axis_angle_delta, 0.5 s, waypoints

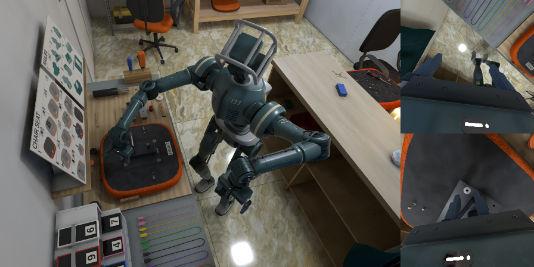R 610 -187 135, 0 0 -100, 34 -94 0, 31. L 449 366 385, 0 0 -100, 0 -100 0, 110. Base. Camera 850 553 1277, -45 -43 -78, -75 66 7

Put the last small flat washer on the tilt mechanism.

right position: -5.2 -6.9 5.1; rotation: 0.02 0.05 -1.00 4.1; gripper: 3.4
left position: 0.0 0.0 0.1
base: 0.0 0.0 0.0
